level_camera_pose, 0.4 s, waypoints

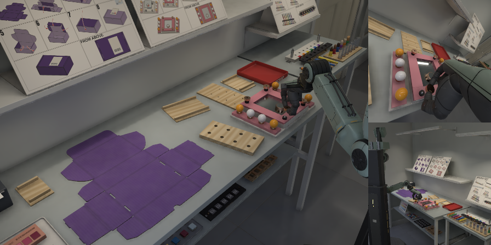R 383 745 1153, 0 100 2, -8 -2 100, 10, tips 23 35 129, 24 76 131, 8 53 76, -13 51 68. Base. Camera 1623, -1 57 82, 100 2 0
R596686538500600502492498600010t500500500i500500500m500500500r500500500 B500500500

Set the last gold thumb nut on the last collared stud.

R595688538500600501492499600000t500503499i501496498
